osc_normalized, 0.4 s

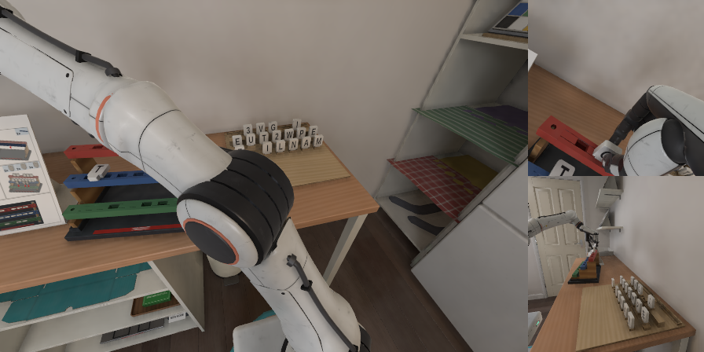R 581 422 226, 9 -1 -100, 99 -14 9, 3, tips 21 50 177, 23 84 178, 10 63 91, -14 60 82, -31 59 74. Base. Camera 23 138 498, 73 -18 -66, -23 -97 0

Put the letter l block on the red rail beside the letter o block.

[0.014, -0.147, 0.172, 0.000, 0.000, 0.000, 0.91, 0.000, -0.009, 0.000, 0.000, 0.000, 0.000, -0.006, 0.000, 0.057, 0.001, -0.015, 0.027, -0.003, -0.010, 0.040, 0.000, 0.000, 0.000]
